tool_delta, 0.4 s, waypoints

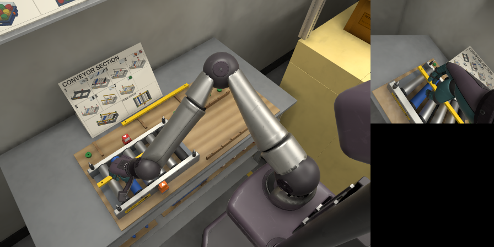R -238 937 384, -6 100 3, -88 -7 46, 22, tips 15 28 124, 24 65 126, 7 66 125, -10 40 66, -21 40 60. Base. Camera 1130, -1 83 56, 100 1 0

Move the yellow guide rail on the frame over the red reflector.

R387522534501498532501t500499500i500501500m500500500r500500500l500500499 B500500500
